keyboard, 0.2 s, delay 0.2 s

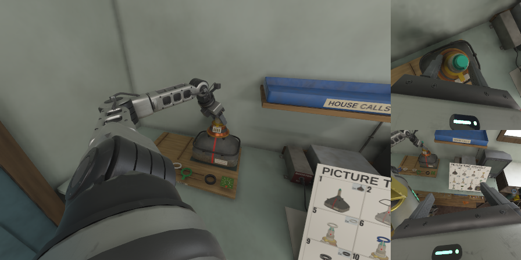R 229 -43 -185, 27 55 79, 95 -26 -14, 110. L 113 316 625, 49 81 33, 55 0 -83, 62. Base. Head 66 31. Camera 547, 0 51 86, 100 0 0

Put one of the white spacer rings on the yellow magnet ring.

L> a8 r11 s5
